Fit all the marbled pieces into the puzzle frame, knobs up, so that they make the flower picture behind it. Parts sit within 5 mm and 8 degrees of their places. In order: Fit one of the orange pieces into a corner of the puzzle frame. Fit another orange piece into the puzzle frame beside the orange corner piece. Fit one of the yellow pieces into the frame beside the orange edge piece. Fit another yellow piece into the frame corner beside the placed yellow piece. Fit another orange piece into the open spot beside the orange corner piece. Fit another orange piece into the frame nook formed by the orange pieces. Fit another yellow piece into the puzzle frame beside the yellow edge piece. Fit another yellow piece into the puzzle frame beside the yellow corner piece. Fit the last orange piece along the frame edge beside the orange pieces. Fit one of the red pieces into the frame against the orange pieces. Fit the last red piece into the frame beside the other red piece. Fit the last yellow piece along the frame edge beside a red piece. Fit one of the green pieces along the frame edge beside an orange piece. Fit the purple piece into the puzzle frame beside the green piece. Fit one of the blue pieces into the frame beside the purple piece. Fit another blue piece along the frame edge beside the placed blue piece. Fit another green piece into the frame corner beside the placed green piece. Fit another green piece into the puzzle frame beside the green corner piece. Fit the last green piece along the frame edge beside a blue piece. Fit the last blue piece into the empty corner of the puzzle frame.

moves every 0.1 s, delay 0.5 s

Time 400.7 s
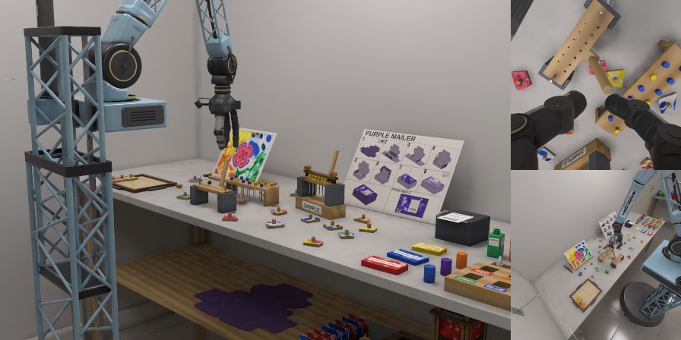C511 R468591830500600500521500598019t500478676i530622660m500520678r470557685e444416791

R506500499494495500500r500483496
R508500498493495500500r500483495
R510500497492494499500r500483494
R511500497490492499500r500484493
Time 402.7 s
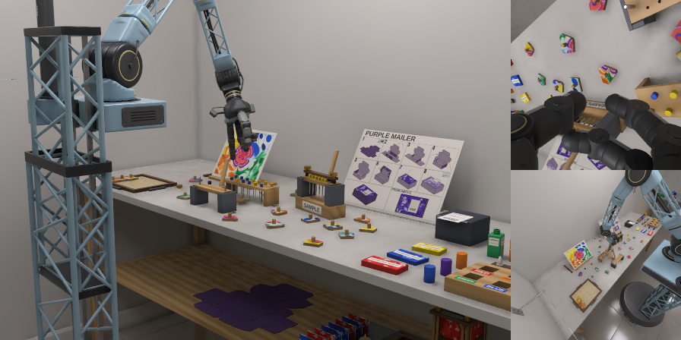C511 R490592823527580447481559579019t500478676i530622660m500520678r470477653e437431820

R509515495493494494500r500499495
R508515497494494495500r500499495
R506512498496495495500r500499495
R505510498497497496500r500499495
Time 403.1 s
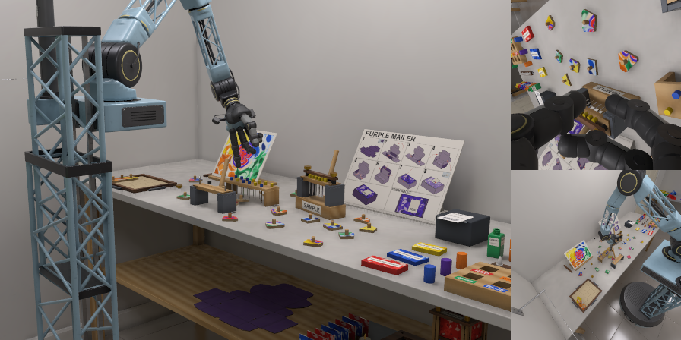C511 R496593821542568440479572566019t500478676i530622660m500520678r470475646e433439831

R503506498498498498500r500500495
R502504499r500500495
R501502500500499499500r500500495
Rr500500495
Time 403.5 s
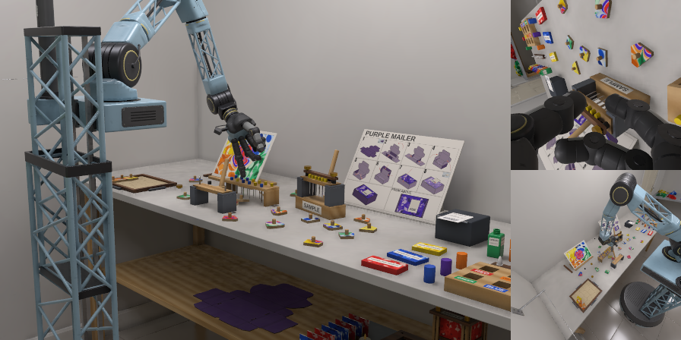C511 R500599819552558438479580557019t500478676i530622660m500520678r470474640e429449841

Rr500500495
Rr500500495
Rr500500495
Rr500501495
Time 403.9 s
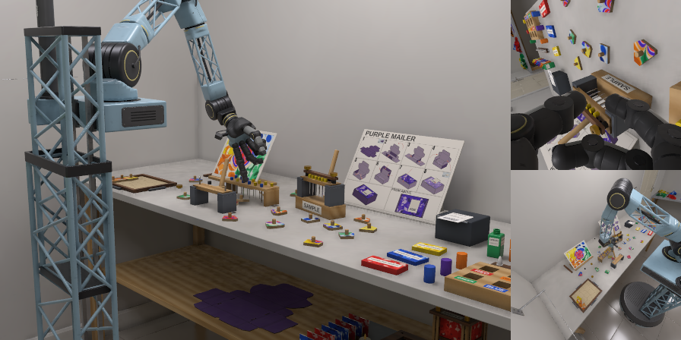C511 R501601819555555438480581555019t500478676i530622660m500520678r470473633e428454844

R500501500r500501495
R500504500r500501495
R500509502
R499518504r500500498
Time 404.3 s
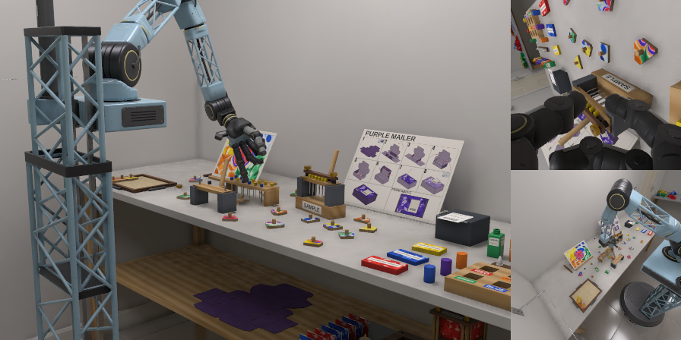C511 R501601819556555438481581555019t500478676i530622660m500520678r470474626e427454845

R499525506
R500529506
R502528505
R501521503
R501513502
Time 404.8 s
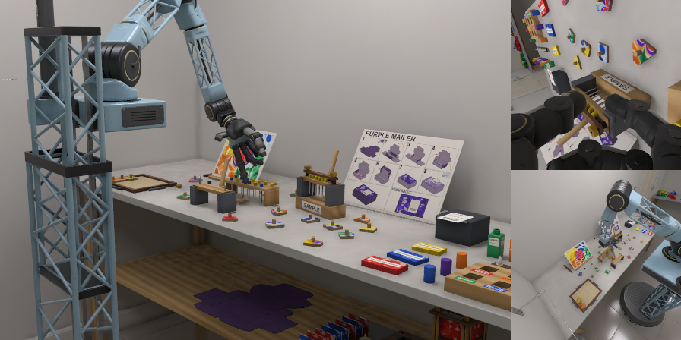C511 R501603819556555438481581555019t500478676i530622660m500520678r470475620e427456846

R499506502
R497502504
R493501507
R489502510
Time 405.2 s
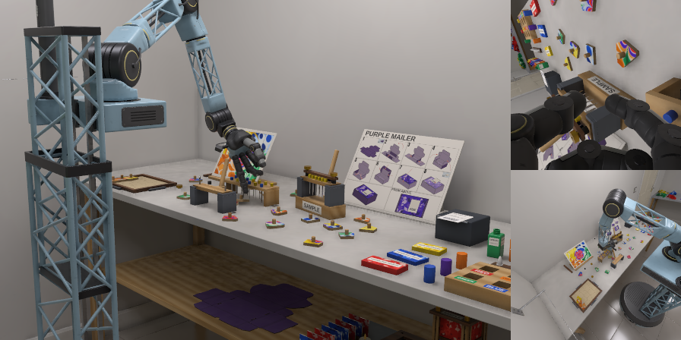C511 R501614822556555438481582554019t500478676i530622660m500520678r470475619e429466851

R486503512
R483503514
R482503514
R482503514
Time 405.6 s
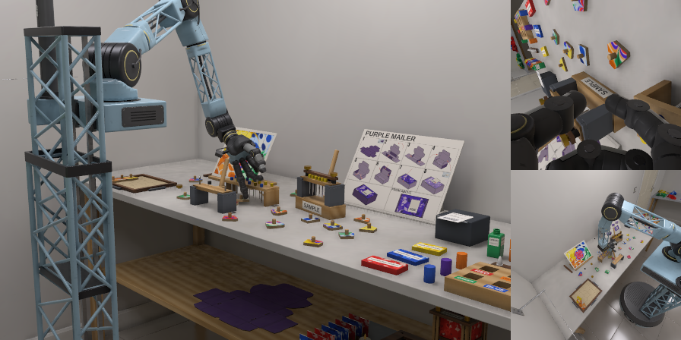C511 R501617823556555438481582555019t500478676i530622660m500520678r470475619e429469853

R482503514
R482502515
R482501515
R482500515
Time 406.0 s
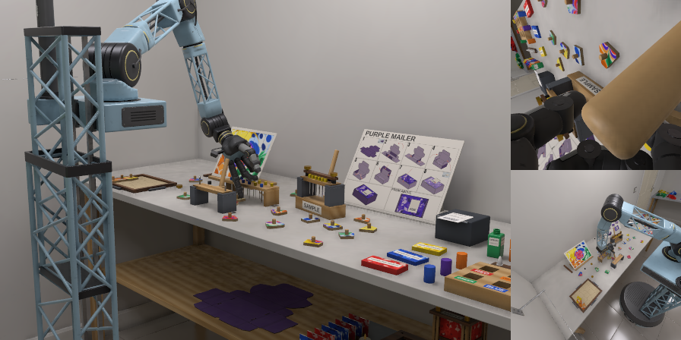C511 R496618827556555438481581555019t500478676i530622660m500520678r470475619e426470854

R482500515
R482500515
R483500514e496500501
R483500514e496501501
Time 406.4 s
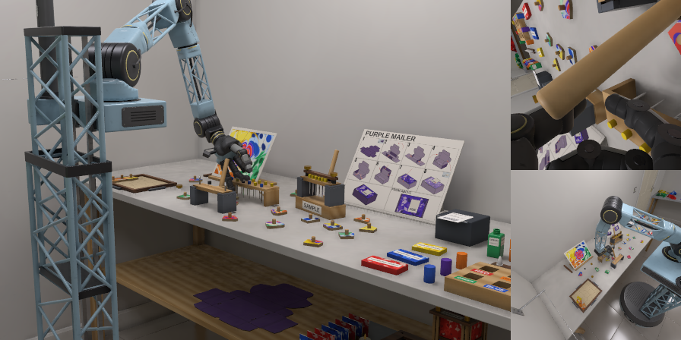C511 R488619833556555438481581555019t500478676i530621660m500520678r470475619e422471855

R482500514e494501502
R482500514e491502503
R484500513e492502503
R488501511e494502502
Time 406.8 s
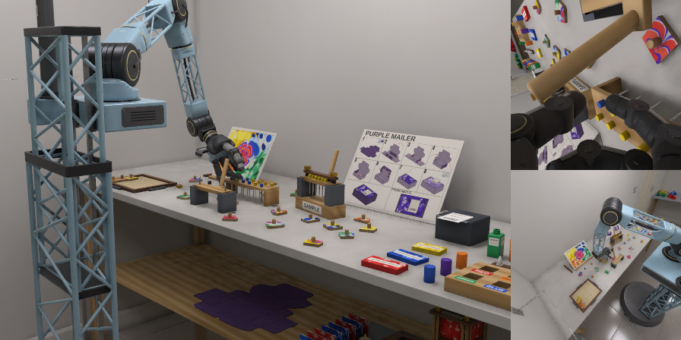C511 R481619839556555438481581555019t500478676i530621660m500520678r470475619e418471857

R492500507e496501501
R496500503e497501501
R501498499
R505494495499500501500
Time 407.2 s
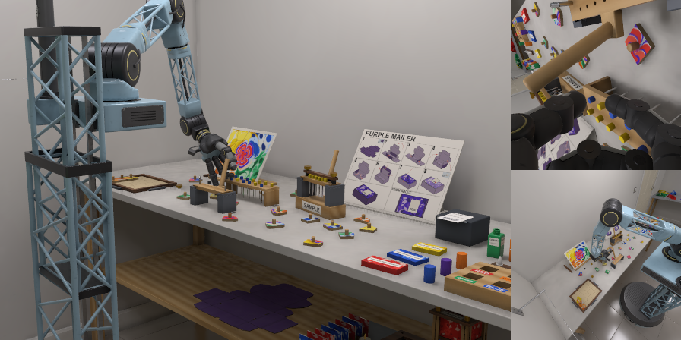C511 R474619845556555438481581555019t500478676i530622660m500520678r470475619e415471857

R509487491498501503500
R513483488496503506500
R519487484494507511500
R523493480492510514500
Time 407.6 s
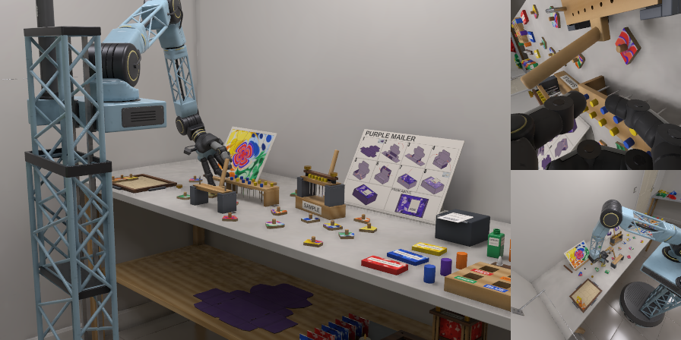C511 R470620848556555438481581555019t500478676i530621660m500520678r470475619e413472858

R522498473493513513500
R518500469495515509500
R514502466497516507500
R513504466498516507500
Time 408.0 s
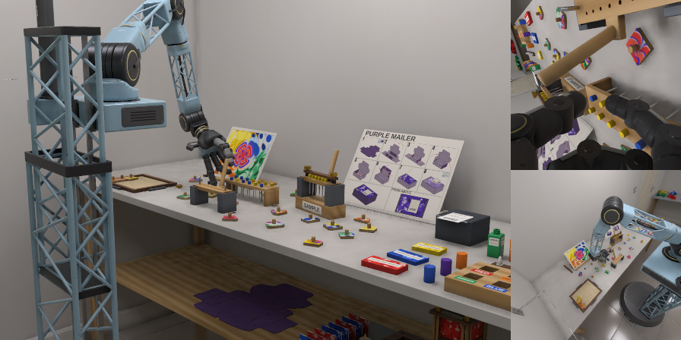C511 R473615845553555436478582553019t500478676i530622660m500520678r470475619e417468855

R512506466498514507500
R511507470498512507500
R508507478498508506500
R506505487499505504500
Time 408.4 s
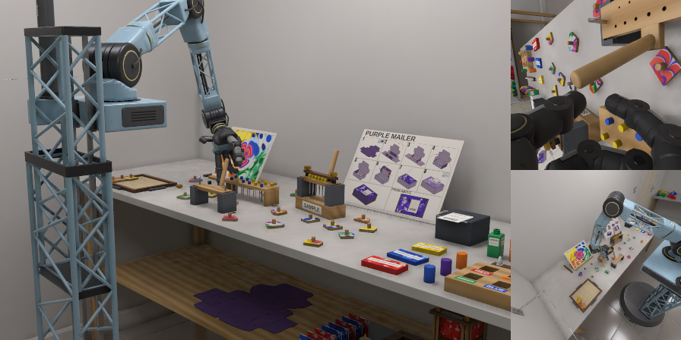C511 R481613835532556424473583549019t500478676i530622660m500520678r470475619e436468849

R502502494
hold
hold
hold
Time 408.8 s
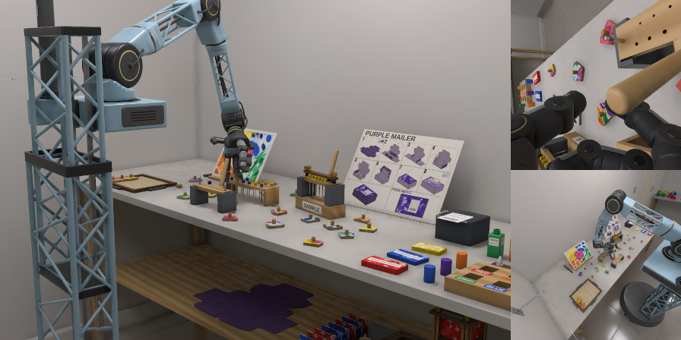C511 R485616822511556418475582552019t500478676i530622660m500520678r470475619e450470843

R501505499500501500500
R500511498
R501514497501502500500
R501513497
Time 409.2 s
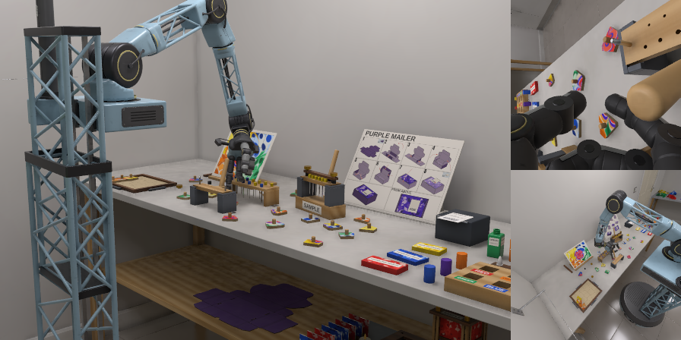C511 R486617818505555417474581552019t500478676i530622660m500520678r470475619e455472841

R502509496501501500500
R503504495501501500500
R507501492501502500500
R510500487502503500500
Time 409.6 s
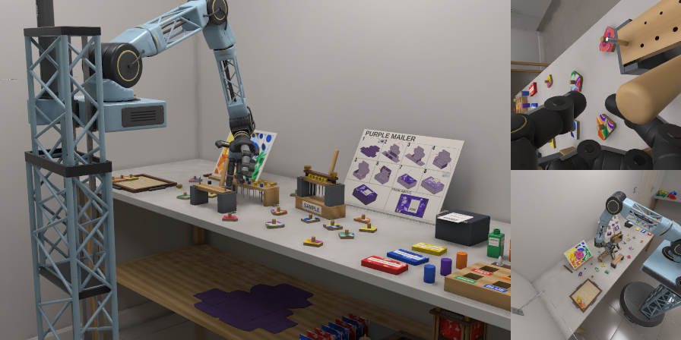C511 R486619818504555417475581552019t500478676i530622660m500520678r470475619e455474842

R514501483502504501500
R515501481502505501500
R516501481502504500500
R516500481502503500500
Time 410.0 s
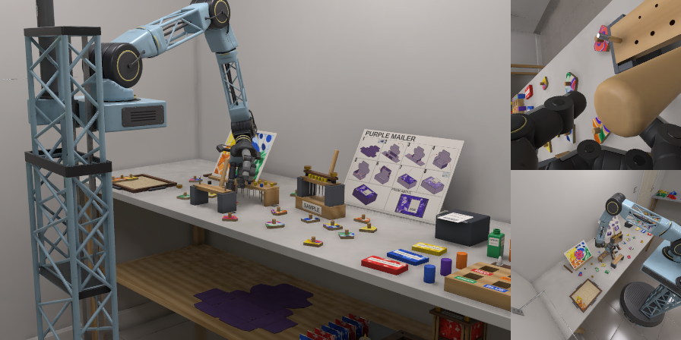C511 R487623816503556417476581554019t500478676i530622660m500520678r470475619e457476841

R516500481501503500500
R517501481501503500500
R518501482
R517500483501501500500
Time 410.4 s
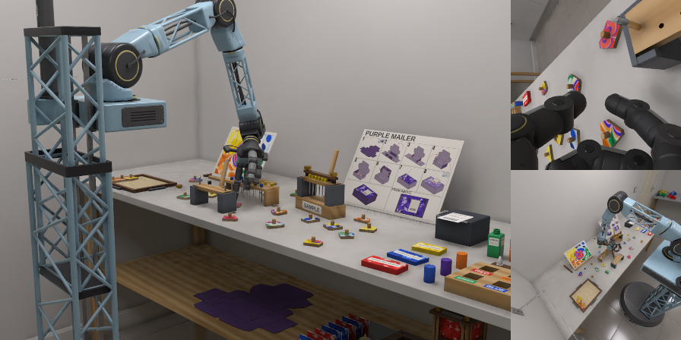C511 R493623810497558419479579557019t500478676i530622660m500520678r470475619e463476837

R515500485501501500500
R513500487501502500500
R510500490
R506500494
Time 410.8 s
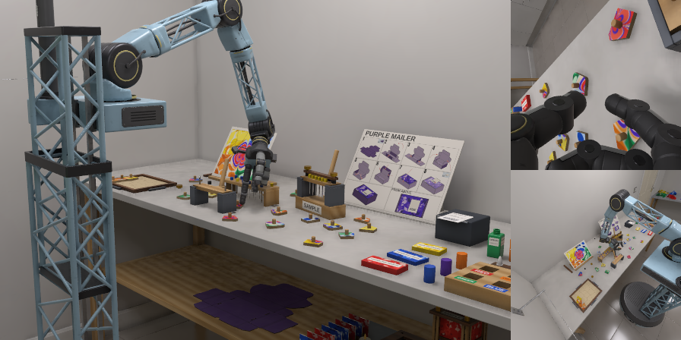C511 R500624802494560420481578560019t500478676i530622660m500520678r470475619e468475832

R500497499
R496491503
R495480504
R496470503
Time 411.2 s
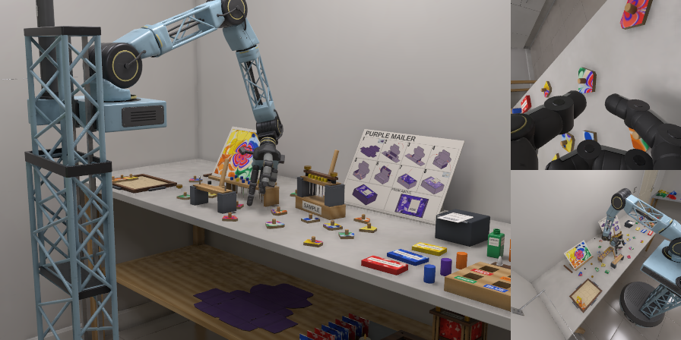C511 R505624797492561421482577561019t500478676i530622660m500520678r470475619e472475828

R498465502
R499465501
R500473500
R501482500
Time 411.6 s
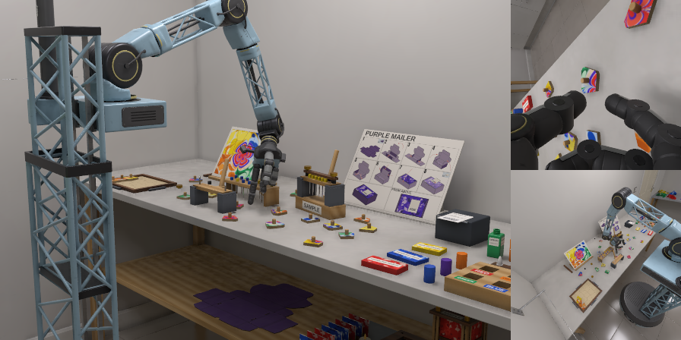C511 R505621796492561421482577561019t500478676i530622660m500520678r470475619e473473827

R500492499
hold
hold
R500500500
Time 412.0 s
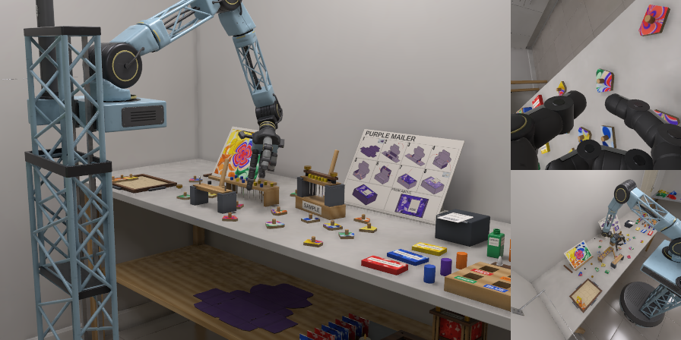C511 R505608797492561421482577561019t500478676i530622660m500520678r470475619e468462825

hold
R499499501t500496500i500503497m500504500r500537551
R498496502501500500500t500494500m500507500r500612559
R496492505502500500500m500506500r500638530
R494488508504500499500
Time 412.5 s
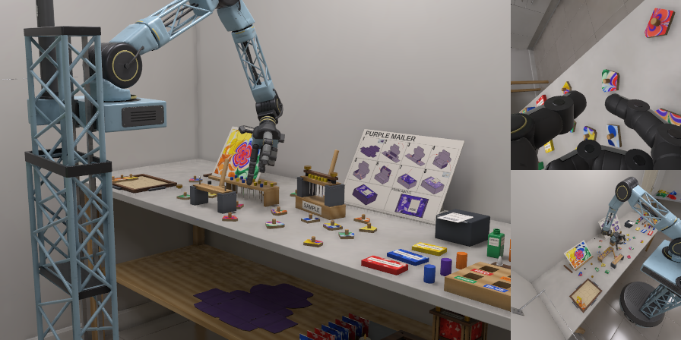C511 R505605797492561421482577561019t500478676i530622660m500520678r470475619e467459823

R491487513505501499500t500498500
R487487518506501499500i500503497r500516489
R484491522508501499500r500512491
R481494526510500498500
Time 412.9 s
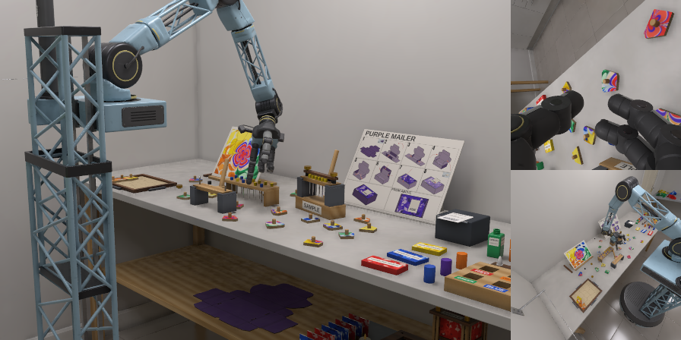C511 R504604798492561421482577562027t500474676i530621660m500525678r470541683e467458823

R479497529511500498500i500503497r500506495
R477498531512501499500
R477499532512501499500i500503497
R477499532513501499500i500503497
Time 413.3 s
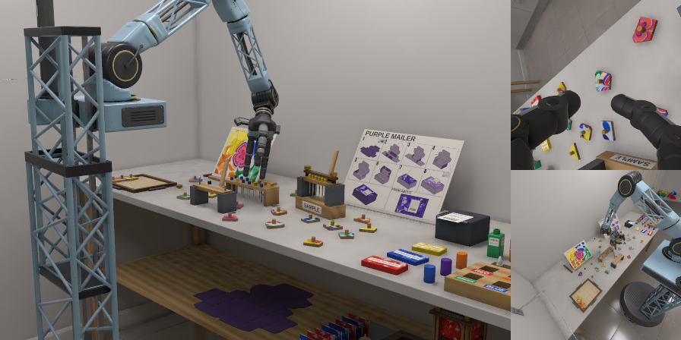C511 R500599803492567426484572567032t500471676i530620661m500527678r470617663e463451821

R476499532513500498500i500503497e490484491
R476499532513500499500i500503497
R477500531513500499500i500503497
R477500532513500499500i500504496
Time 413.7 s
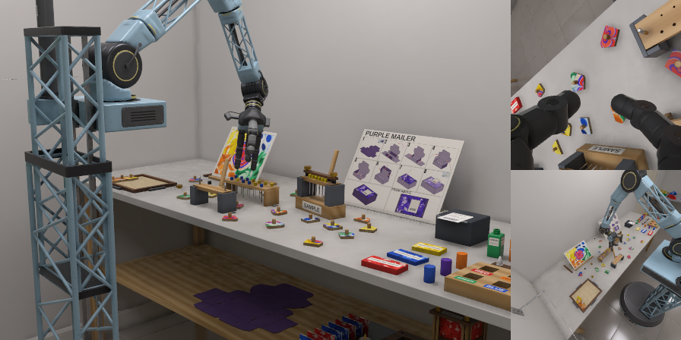C511 R492598814494576436485563576032t500471676i530619662m500527678r470624657e458444818

R477502532513500499500
R476505532513500499500i500506495
R476510531513500499500
R477514532513499499500
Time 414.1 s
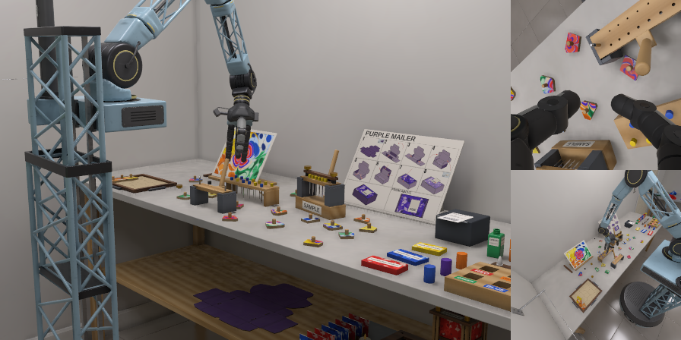C511 R481598829496588452487547587032t500471676i530616664m500527678r470625657e453437815

R477519531513499499500i500505496
R477523531513499499500i500505496
R479526529512499499500i500505496
R481529526511499500500i500504496
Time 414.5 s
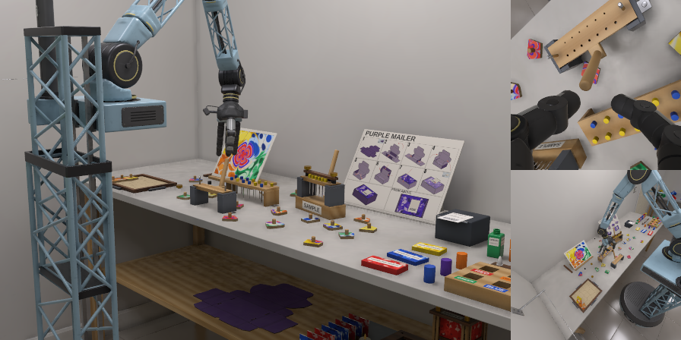C511 R472600842497595468487531594032t500471676i530616664m500527678r470625657e449433814

R484531522509499500500
R487532517508499500500
R490531513506500499500
R492530509505500499500
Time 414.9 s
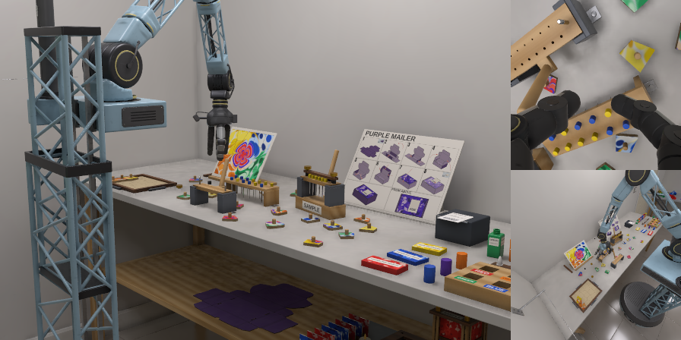C511 R462608855499599485486515598032t500471676i530621660m500527678r470625657e446434818

R496528506
R498525502
R500520500
R500516500
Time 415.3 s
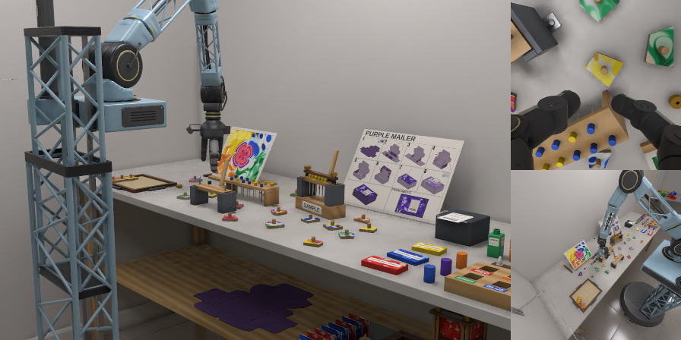C511 R456620864499600496485504599032t500471676i530624657m500527678r470625657e446442826

R500511500501500500500
R500508499
R500504499
hold
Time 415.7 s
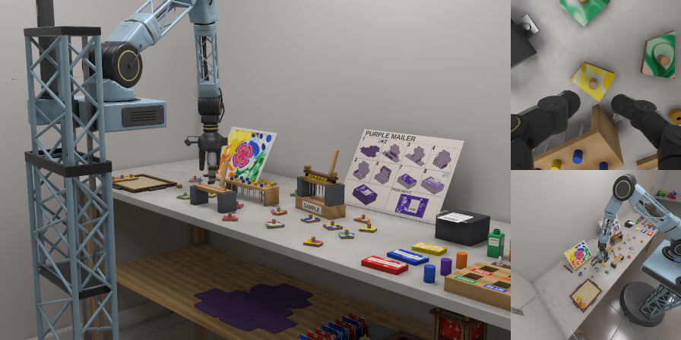C511 R454631866500600499486501599032t500471676i530624657m500527678r470625657e446450833

R500500500
hold
hold
hold
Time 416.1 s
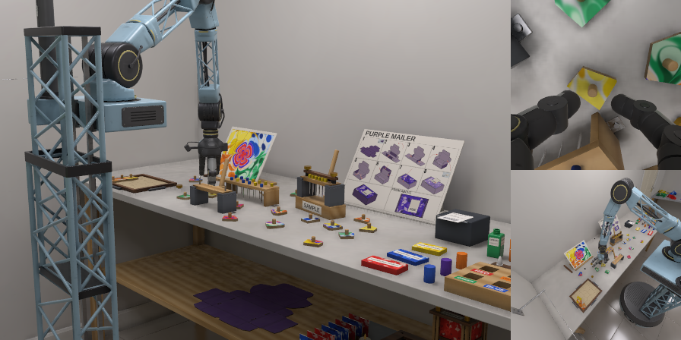C511 R454636866500600500486500599032t500471676i530624657m500527678r470625657e446455836

R501502498t500502500m500498500
R501506497t500505500m500495500
R501511497t500505500
R500513499t500505500m500495500
R500512499t500505500m500495500
R500508500t500505500m500495500
R500504500t500505500m500495500
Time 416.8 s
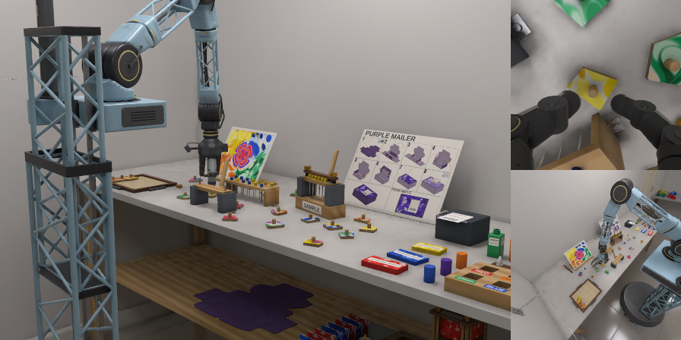C511 R454636866500600500486500599030t500472676i530624657m500526678r470625657e446455836

Rt500505500m500495500
Rt500505500m500495500
Rt500505500m500495500
Rt500501499m500497499
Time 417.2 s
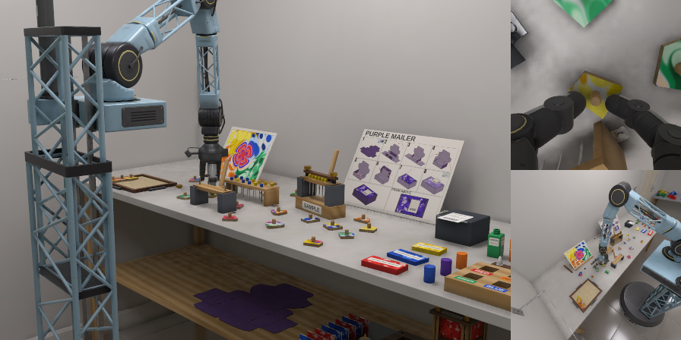C511 R455641865500600500486500599019t500477676i530624657m500520678r470625657e447459839

R500500500t500503498i500497503m500493497r500497503
R500495500t500506497i500493506m500489495r500493506
R500488500500499500500t500508497i500493506m500489495r500493506
R496478504500495500500i500492506m500489495r500492506
R489472510500489500500t500507498i500492506m500491497r500492506
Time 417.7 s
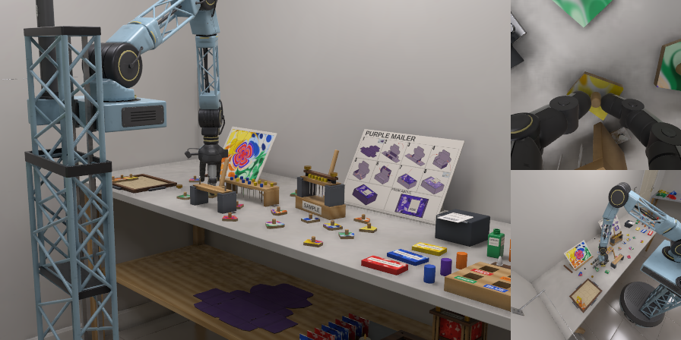C511 R455642865500600500486500599008t500483676i530624657m500515679r470625657e447460839

R479476520500481500500t500506498i500492506m500492497r500492506
R471485529500472500500i500492505m500491497r500492505
R462495538500463500500t500507498i500492505m500489496r500492505
R455499544500457500500t500507497i500492505m500489495r500492505
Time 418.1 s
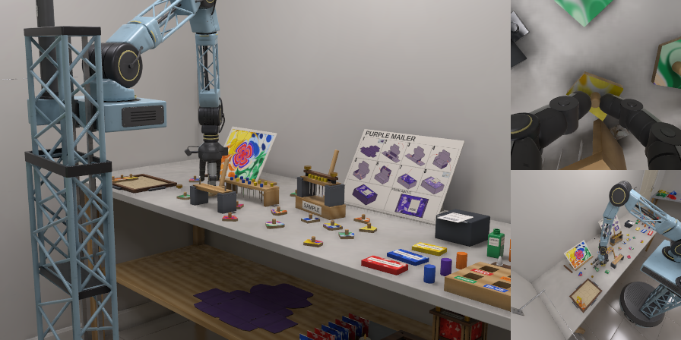C511 R455640866500600500485500599007t500483676i530619662m500513678r470619661e447458838

R451500547500455500500i500492505r500492505
R451500548500454500500r500493504
R452500548500454500500r500496502
R452500547500454500500
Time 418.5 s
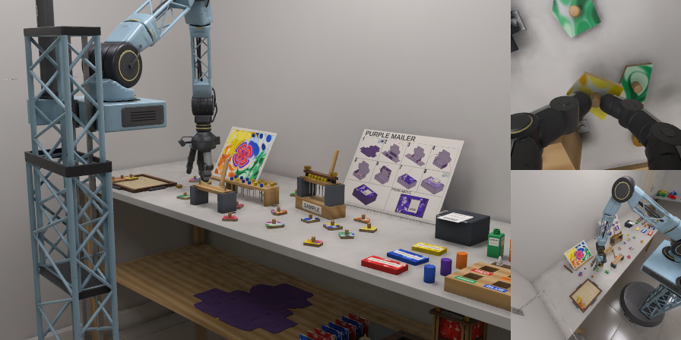C511 R445630875500600500455500589007t500483676i530608670m500514678r470608669e443452836

R451499547501454500500r500498501
R451500547501454500500
R451500547500454500500
R452500547500454501500
